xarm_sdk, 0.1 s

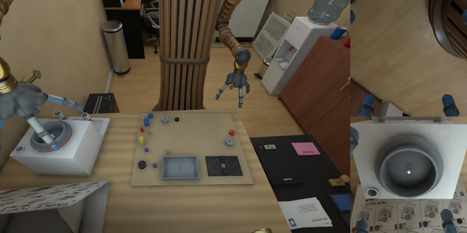R 683 -552 1013, 0 0 -100, 74 68 0, 191, tips 0 -105 180, 131 0 169, 0 105 180, -131 0 169. L 201 322 752, 0 11 -99, 20 -97 -10, 195, tips 0 110 179, 110 0 179, 0 -110 179, -110 0 179. Base. Camera 1036 -111 1492, -65 4 -76, 1 100 4
right.set_servo_cartesian([683.4, -552.3, 1013.0, -179.8, 0.0, 132.6])
right.set_gripper_position(829)
right.move_thumb(0.0, -105.1, 180.4)
right.move_index(130.7, 0.3, 168.8)
right.move_middle(0.2, 105.0, 180.2)
right.move_ring(-131.2, -0.3, 168.5)
left.set_servo_cartesian([200.7, 322.5, 751.6, -174.0, -1.1, 11.7])
left.set_gripper_position(850)
left.move_thumb(0.0, 109.8, 178.8)
left.move_index(109.8, 0.0, 178.8)
left.move_middle(0.0, -109.9, 178.8)
left.move_ring(-109.9, 0.0, 178.8)
base.move(0.0, 0.0, 0.0)

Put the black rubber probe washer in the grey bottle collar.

right.set_servo_cartesian([683.5, -552.0, 1013.0, -179.8, 0.0, 132.6])
right.set_gripper_position(850)
right.move_thumb(0.0, -110.8, 178.9)
right.move_index(143.7, 0.3, 159.8)
right.move_middle(0.2, 110.0, 178.7)
right.move_ring(-144.2, -0.3, 158.5)
left.set_servo_cartesian([200.7, 322.4, 751.7, -174.0, -1.1, 11.7])
base.move(0.2, 0.2, 0.0)
